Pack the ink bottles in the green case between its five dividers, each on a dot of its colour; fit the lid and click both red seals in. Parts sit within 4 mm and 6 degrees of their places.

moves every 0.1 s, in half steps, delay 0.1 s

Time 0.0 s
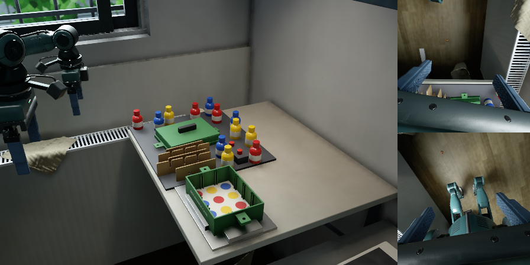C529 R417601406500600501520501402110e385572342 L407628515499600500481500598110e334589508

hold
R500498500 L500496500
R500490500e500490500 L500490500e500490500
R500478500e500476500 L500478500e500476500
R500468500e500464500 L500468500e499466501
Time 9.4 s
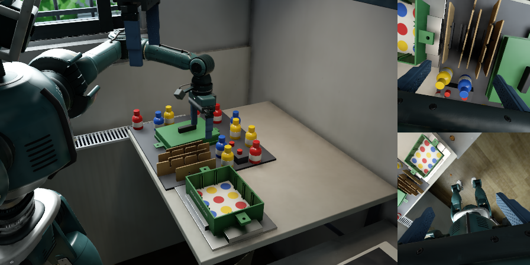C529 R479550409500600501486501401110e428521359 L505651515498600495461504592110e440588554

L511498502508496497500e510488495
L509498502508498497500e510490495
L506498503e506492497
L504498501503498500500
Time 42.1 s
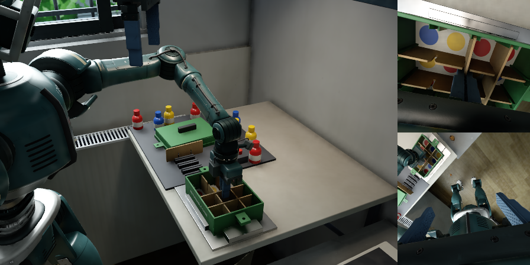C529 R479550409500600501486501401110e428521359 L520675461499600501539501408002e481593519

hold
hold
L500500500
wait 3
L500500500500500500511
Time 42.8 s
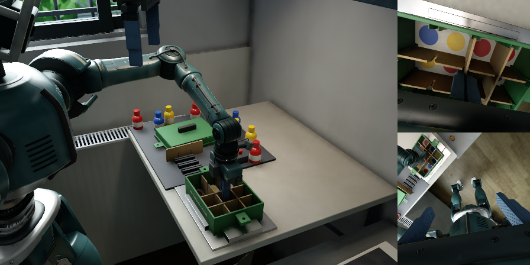C529 R479550409500600501486501401110e428521359 L520675461499600501539501408002e482592519

hold
hold
hold
hold
L500482500
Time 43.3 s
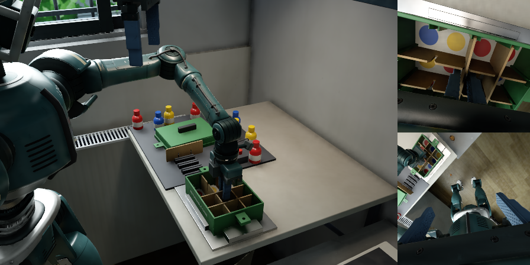C529 R479550409500600501486501401110e428521359 L520675461499600501539501408013e482592519

L499460501
L490448523
L477446552
L467462578500498500500
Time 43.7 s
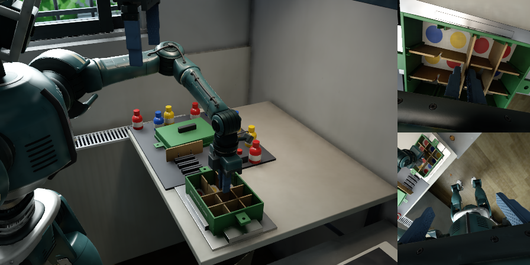C529 R479550409500600501486501401110e428521359 L518665467500600501539501408013e477588526

L459484592
L455498600e427496574
L455502600
L455500600499498501500
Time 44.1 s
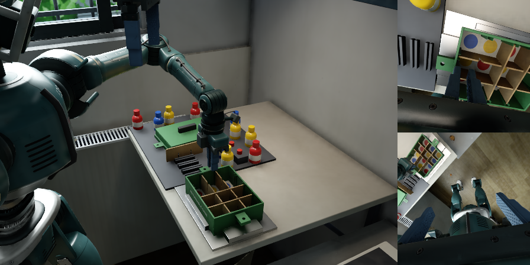C529 R479551409500600501486501401110e428522360 L510663485500600501540501408013e461588542

L455500600
L455502600501498501500
L456502598
L458504597501498501500
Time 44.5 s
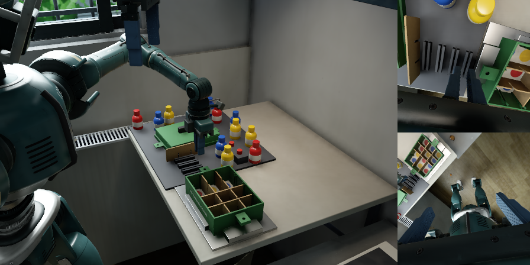C529 R479550409500600501487501401110e428522360 L500663507499600500542500409013e440592554

L459508590
L466512572
L477514552
L488510527501498499500
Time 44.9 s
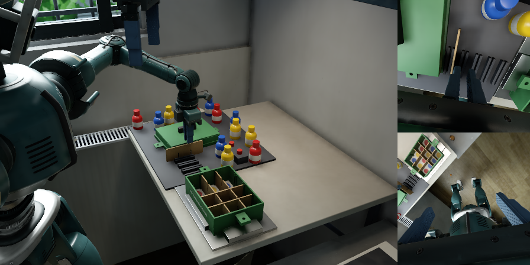C529 R479550409500600501487501401110e428522360 L492665525499600500542501409013e426595558

L498504509
hold
L500500500
hold
L500512500
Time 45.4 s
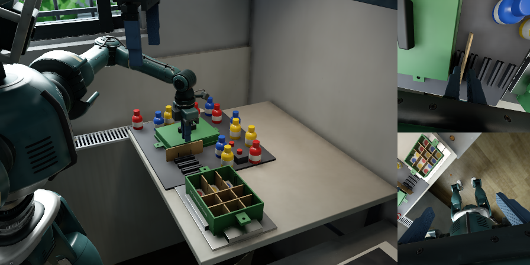C529 R479550409500600501486501401110e428522360 L491666527500600501543501410013e425595558

L500526500
L500532500
L501532501
L500532500
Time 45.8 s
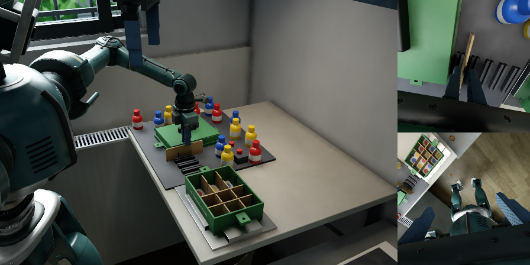C529 R479550409500600501486501401110e428522360 L491672528499600501543501410013e426595558

L500528500
L500518500
hold
hold
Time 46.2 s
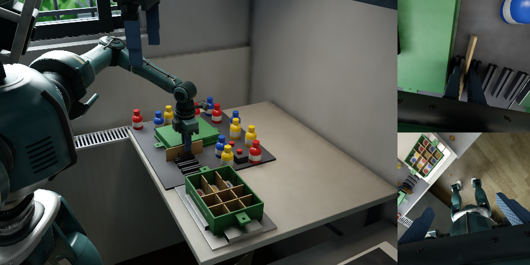C529 R479550409500600501487501401110e428522360 L491676527499600501543501410013e428595557

L500498500499500501487
hold
L500500500
hold
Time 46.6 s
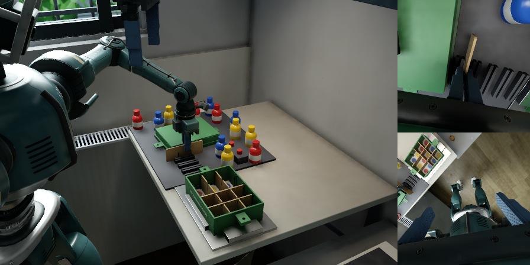C529 R479550409500600501487501401110e428522360 L491676527499600500543501410002e428595557

hold
L500484500
L501464499
L506442487
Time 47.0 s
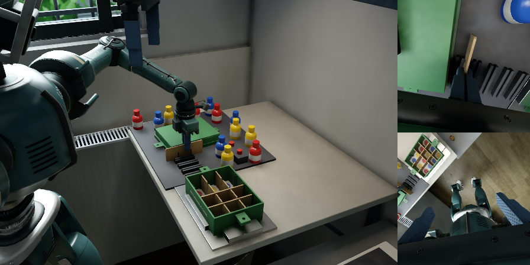C529 R479550409500600501487501401110e428522360 L491674527499600500543501410002e427595558

L512426473
L522432452
L531446433501502501500e557478488
L537466420e574472478
